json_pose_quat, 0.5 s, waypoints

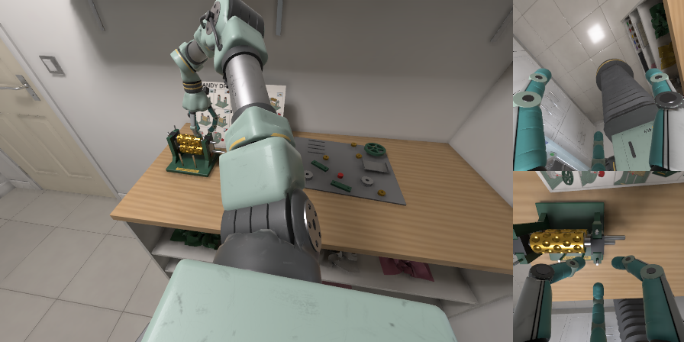R 357 -702 187, -1 0 -100, -86 52 0, 46, tips 0 -31 147, 27 16 147, -27 15 146. L 452 10 433, 0 0 -100, 0 -100 0, 142, tips 0 82 147, 71 -41 147, -71 -41 147. Base. Head -80 42. Camera 40 -86 580, 13 -73 -67, -98 -18 0
{"right": {"position": [0.357, -0.702, 0.187], "rotation": [0.004, 0.491, -0.871, 0.000], "gripper": 0.046, "thumb": [0.000, -0.031, 0.147], "index": [0.027, 0.016, 0.147], "middle": [-0.027, 0.015, 0.146]}, "left": {"position": [0.452, 0.010, 0.433], "rotation": [0.001, -1.000, 0.000, 0.001], "gripper": 0.142, "thumb": [0.000, 0.082, 0.147], "index": [0.071, -0.041, 0.147], "middle": [-0.071, -0.041, 0.147]}, "base": [0.000, 0.000, 0.000], "head": [-1.394, 0.734]}

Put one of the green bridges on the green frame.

{"right": {"position": [0.284, -0.715, 0.189], "rotation": [0.004, 0.584, -0.812, 0.002], "index": [0.027, 0.015, 0.147]}, "left": {"position": [0.452, 0.011, 0.433]}, "head": [-1.392, 0.734]}
